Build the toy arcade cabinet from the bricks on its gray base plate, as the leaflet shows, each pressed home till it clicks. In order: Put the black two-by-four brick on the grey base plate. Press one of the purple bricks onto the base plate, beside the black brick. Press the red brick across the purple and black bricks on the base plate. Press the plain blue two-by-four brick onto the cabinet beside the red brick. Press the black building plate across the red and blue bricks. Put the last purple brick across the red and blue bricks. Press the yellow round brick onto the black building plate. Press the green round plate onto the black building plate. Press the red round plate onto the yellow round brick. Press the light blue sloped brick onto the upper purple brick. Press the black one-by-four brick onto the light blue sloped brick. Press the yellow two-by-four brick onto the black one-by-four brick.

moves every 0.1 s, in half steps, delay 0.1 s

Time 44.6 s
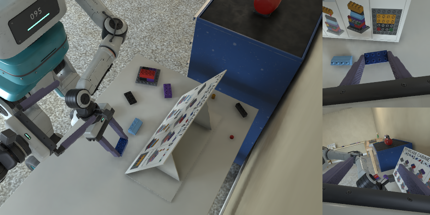C555 R447676377560507580573537442128e350712351 L472757383545588484467500406063e465692466

L510464537500516500500
L518462560500526500500
L523470577501532499500
L524476584503536500500
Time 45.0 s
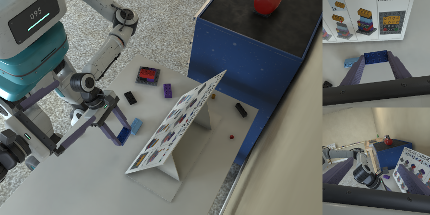C555 R447676377560507580573537442128e350712351 L475750393543587476453499412063e475690475

L522482586501536501500
L521484584501536501500
L521488584501536501500
L522490586501536501500
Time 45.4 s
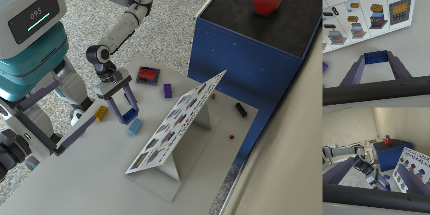C555 R447676377560507580573537442128e350712351 L480746412535587466430500428063e488687500

L522490586500536500500
L521490584500536500500e503474623
L521492584503534500500
L521494584503534500500
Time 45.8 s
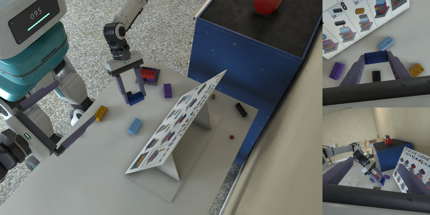C555 R447676377560507580573537442128e350712351 L484744431524587457413500450063e491683528

L521496584501536501500
L520496586500536500500
L521498587500536500500
L521500587500538500500
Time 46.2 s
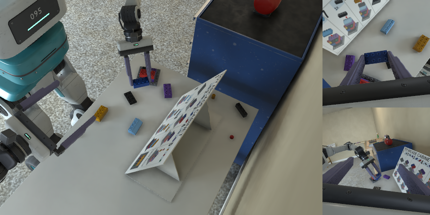C555 R447676377560507580573537442128e350712351 L489743450512587453403500475063e484679554

L521500587500538500500
L521504587501536499500
L520508586503536500500
L517514577501534501500
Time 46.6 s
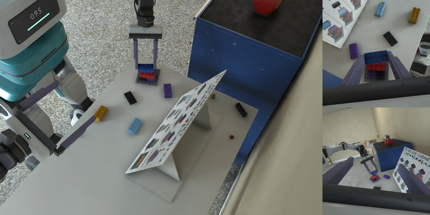C555 R447676377560507580573537442128e350712351 L494743470499587451400500502063e473676572

L515520566500528500500
L509522539501516499500
L501522513501506499500
L500518500
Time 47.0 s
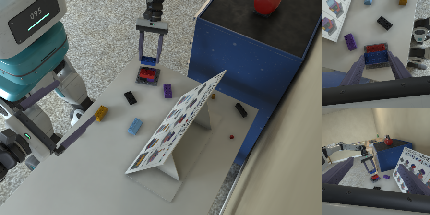C555 R447676377560507580573537442128e350712351 L496747481491587452402500519063e467675578

L501512499
L500508500
L500506500
L500506500
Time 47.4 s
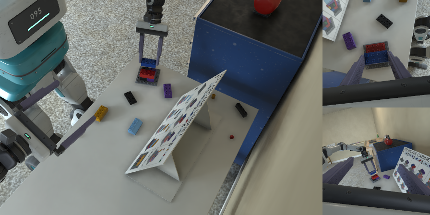C555 R447676377560507580573537442128e350712351 L496750481491587452402500519063e467675578

hold
hold
hold
L500512500
L500524500500500503500
